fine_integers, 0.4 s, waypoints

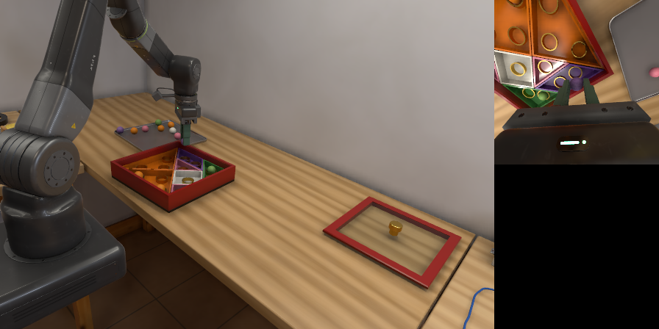R 536 152 90, 0 0 -100, 42 91 0, 26. Base. Camera -121 -704 538, 67 59 -44, 69 -72 9
53598,15221,8956,-6746,-30651,-55,2564,0,0,0

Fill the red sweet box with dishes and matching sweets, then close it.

53443,15085,8557,-6749,-30640,89,2357,-3,-8,-2
